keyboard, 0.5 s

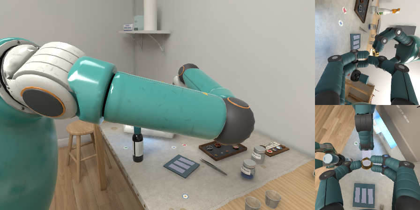R -1 314 735, -46 82 33, 59 1 81, 18, tips 0 -20 130, 12 14 130, -12 15 131. L -24 320 751, 75 37 -55, 30 -93 -22, 0, tips 0 8 128, 12 -4 130, -12 -4 130. Base. Camera 1226, 0 33 94, 100 -1 0

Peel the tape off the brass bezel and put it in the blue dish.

R> x15 L> a21 r6 w15
